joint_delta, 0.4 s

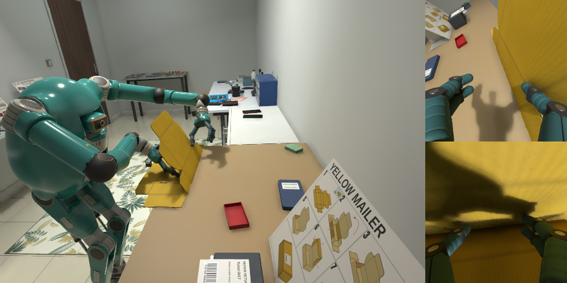R joints 73 33 -81 117 8 -91 10, 482 -5 821, 77 8 -63, -5 100 8, 88, tips 0 -53 146, 12 52 147, -12 51 147. L joints 73 51 -50 72 117 -66 -5, 582 96 904, 1 -77 -64, -89 29 -36, 83, tips 0 53 145, 12 -47 147, -12 -47 147. Torso joints 449. Base. Camera 767 -960 1357, -11 91 -39, 99 9 -7

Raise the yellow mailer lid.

R496501498490503519500485t500506500i500501500m500501500 L467527480613423562499503t500502499i500499500m500499500 T499 B500500500
